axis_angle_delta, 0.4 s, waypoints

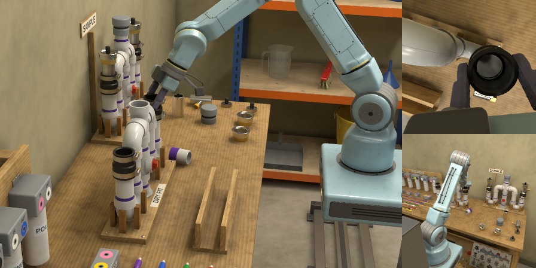R 648 128 215, 44 24 -87, 49 -87 1, 49. Base. Camera 320 1758 903, 11 -90 -42, -99 -14 3

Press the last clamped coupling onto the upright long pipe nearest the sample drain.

position: 0.2 0.0 -2.6; rotation: 0.52 0.86 -0.02 2.9; gripper: 3.8
base: 0.0 -0.1 0.0
